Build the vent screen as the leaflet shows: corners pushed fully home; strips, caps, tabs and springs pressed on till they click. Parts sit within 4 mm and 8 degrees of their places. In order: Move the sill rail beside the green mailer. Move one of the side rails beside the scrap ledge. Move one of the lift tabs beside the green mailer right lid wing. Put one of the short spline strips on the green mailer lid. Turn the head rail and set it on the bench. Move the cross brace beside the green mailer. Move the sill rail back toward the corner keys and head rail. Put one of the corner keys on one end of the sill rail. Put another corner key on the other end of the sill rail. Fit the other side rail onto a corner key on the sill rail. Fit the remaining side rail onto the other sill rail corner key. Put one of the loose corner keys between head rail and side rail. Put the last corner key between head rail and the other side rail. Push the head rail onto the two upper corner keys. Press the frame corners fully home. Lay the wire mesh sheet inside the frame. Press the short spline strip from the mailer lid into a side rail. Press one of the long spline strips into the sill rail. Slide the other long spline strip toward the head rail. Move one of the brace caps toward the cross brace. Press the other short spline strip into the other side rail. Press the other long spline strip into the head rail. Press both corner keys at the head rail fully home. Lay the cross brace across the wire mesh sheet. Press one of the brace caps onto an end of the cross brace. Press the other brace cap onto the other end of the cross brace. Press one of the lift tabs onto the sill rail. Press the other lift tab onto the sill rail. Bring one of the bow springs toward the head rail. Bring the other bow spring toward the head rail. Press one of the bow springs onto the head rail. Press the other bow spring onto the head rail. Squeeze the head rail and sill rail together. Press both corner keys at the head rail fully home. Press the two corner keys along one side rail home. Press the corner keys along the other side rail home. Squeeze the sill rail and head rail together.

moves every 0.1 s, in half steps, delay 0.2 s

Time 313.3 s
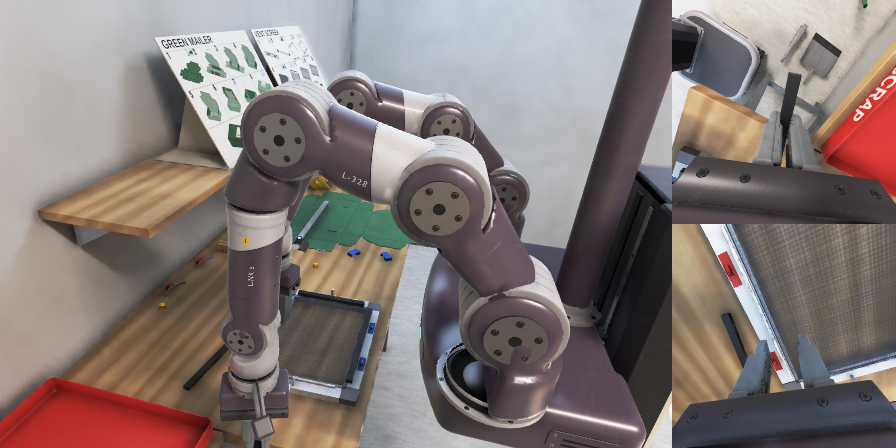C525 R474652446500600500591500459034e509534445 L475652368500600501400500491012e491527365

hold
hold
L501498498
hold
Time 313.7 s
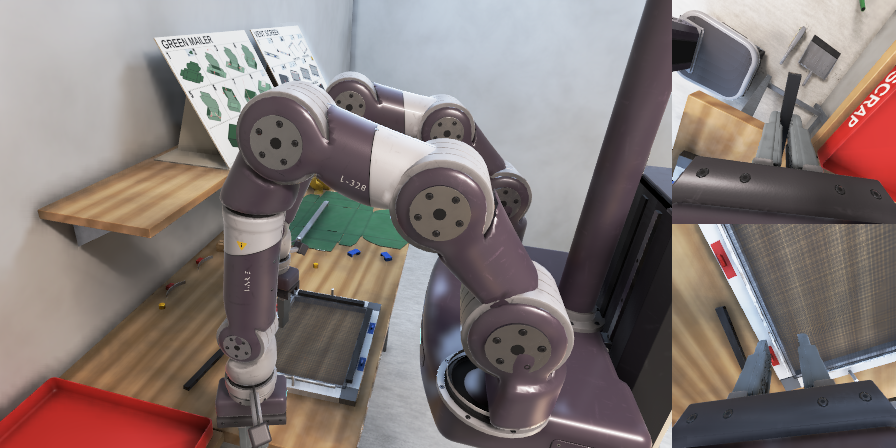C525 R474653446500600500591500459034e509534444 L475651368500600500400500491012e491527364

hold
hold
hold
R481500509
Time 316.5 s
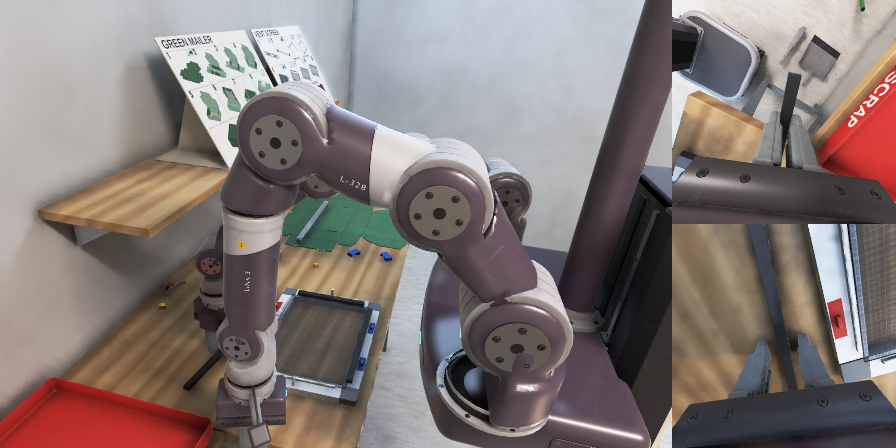C525 R447668439500600500592500460034e497563439 L475651367500600500400500491012e491527363

hold
R503498500
R503496500502500501465
hold
hold
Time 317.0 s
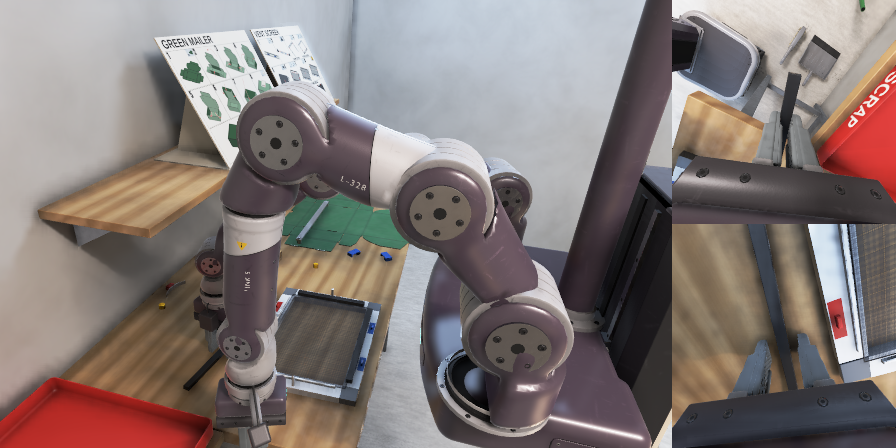C525 R447668439500600500592500460029e497562439 L475652367500600500400500491012e491527363

hold
hold
hold
R502468501 L503482510500510500500
R506438505 L505470521500522500500
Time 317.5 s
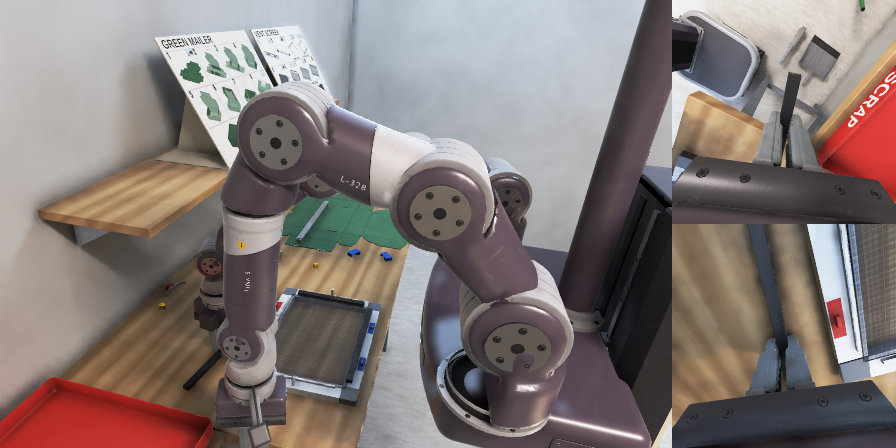C525 R447668439500600500592500460012e497562439 L475652367500600500400500491012e491527363

R529422519500496500500 L507474538500540500500
R557430537498490499500 L506490552500554500500
R580454557498484499500 L506500562500562500500
R592484568501482498500 L506504562500564500500
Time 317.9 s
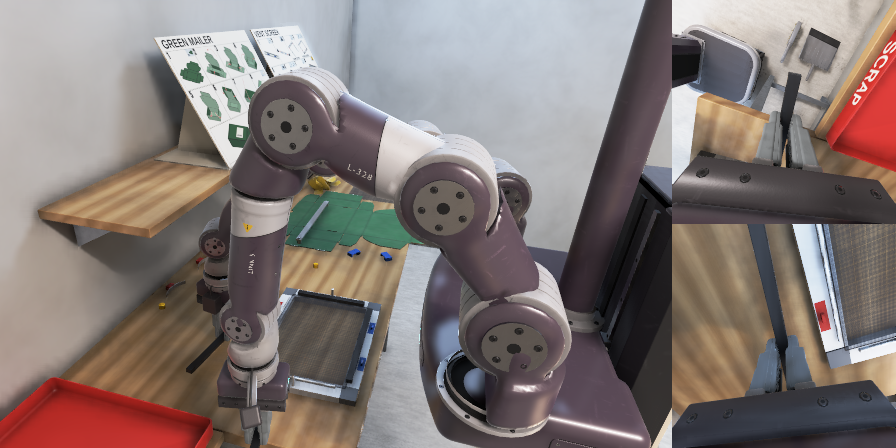C525 R452655442499600500593501463012e501547441 L476647374500600500401500517012e494524368

R588508565501482498500 L508506560503564500500
R575522553501486498500 L506506559503564500500
R546534532501492498500 L508506560502564501500
R519540511 L506506559502564501500
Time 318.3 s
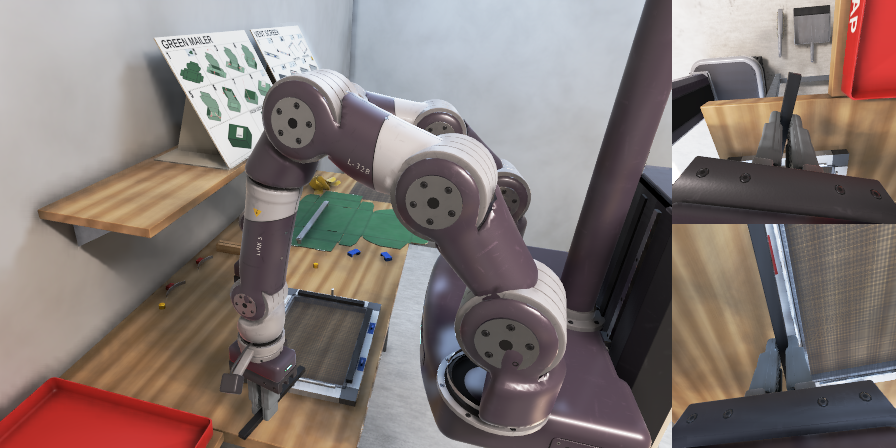C525 R469655454499600499597500474012e507538450 L477649387500600500420500559012e496526377

R506528502500498500500 L506506559503564500500
L507506558501564498500
L509506559500564500500
L509506559502564501500
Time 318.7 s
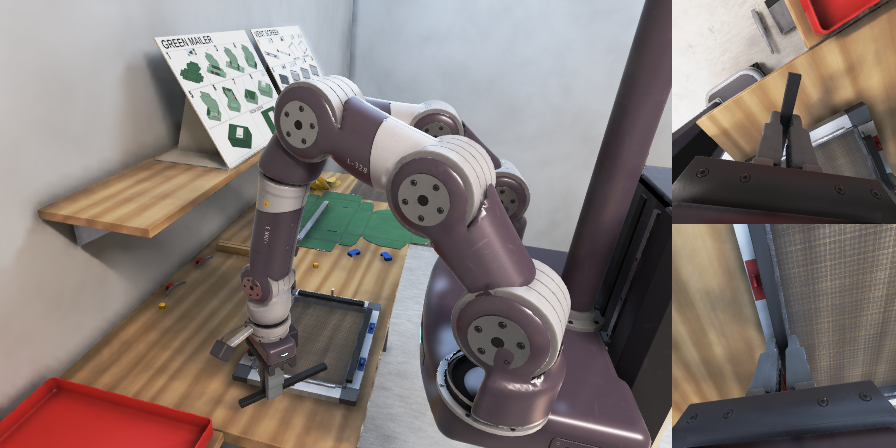C525 R471661456500600500597500476012e506542451 L478651401500600500460500592012e498528385

R501498498 L508506560502564501500
L506508559501562498500
L506514552501556498500
L505520544503548500500
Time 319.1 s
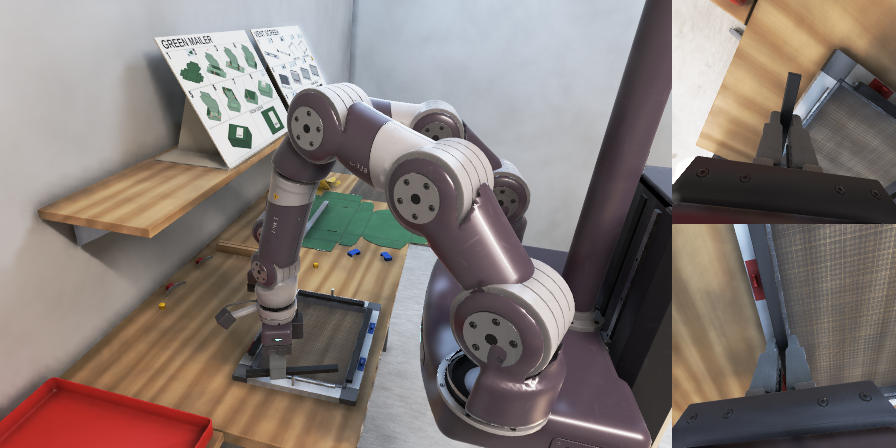C525 R472661456500600500597500476012e506542451 L479652412500600499499501600012e501532393

L504530528502532501500
L503534512502514501500
L502524501
hold
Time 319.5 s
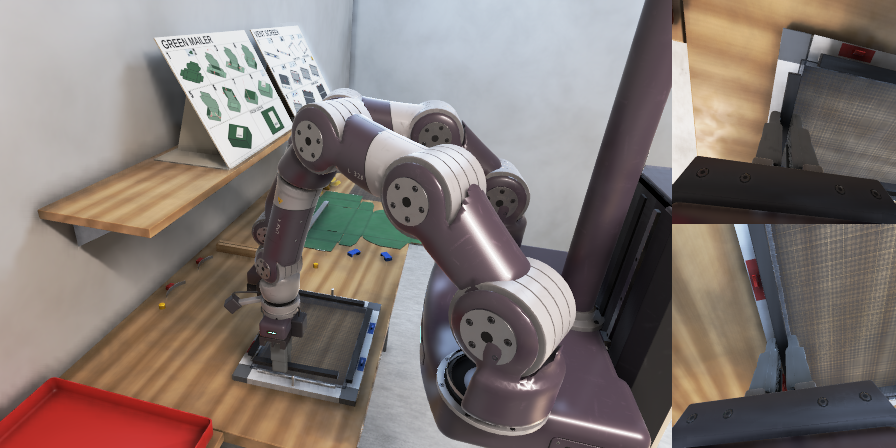C525 R471661456500600499597500476012e506542451 L480658419500600500524500597012e501538398

hold
hold
hold
hold
R501498498
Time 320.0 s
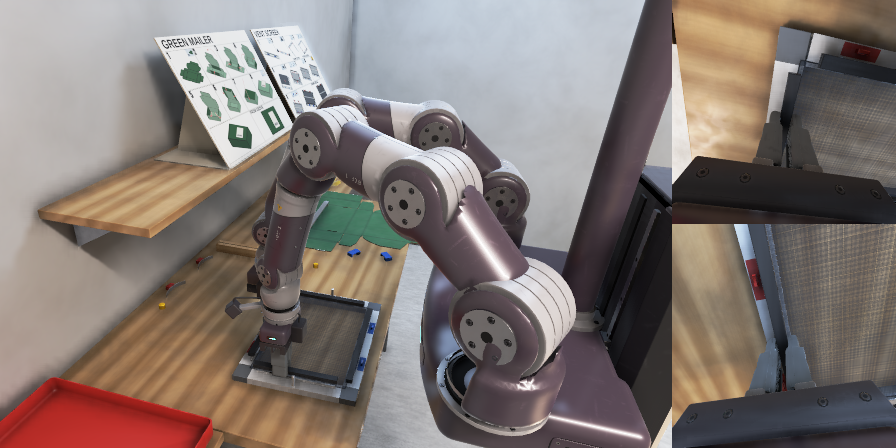C525 R471661456500600499597500476012e506542451 L480659419500600500524500597012e501539398

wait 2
R501502498 L503504500
R501508498 L503508500500502500500
R501508498 L503510500
R503506500 L501508498
R503506500 L502506497
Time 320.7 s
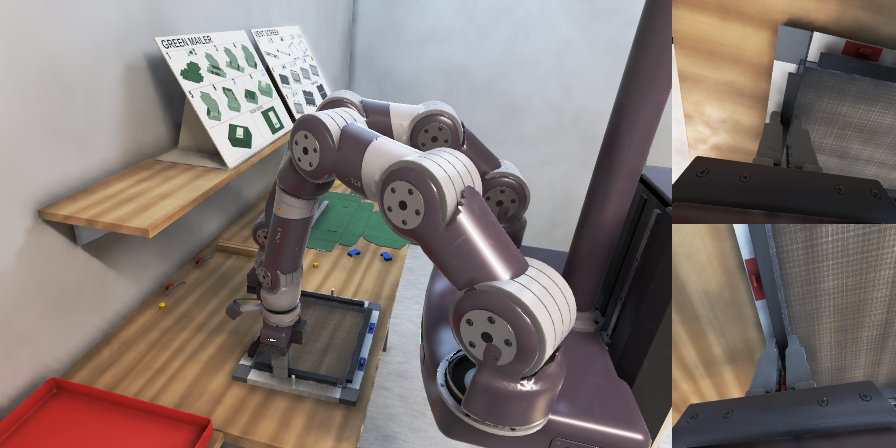C525 R471662456500600499597500476012e505543451 L480661419500600500524500597012e500540399

R504506498 L502506497
R502508497 L503506500
R501508498 L503508500500500503500
R501508498 L501510498
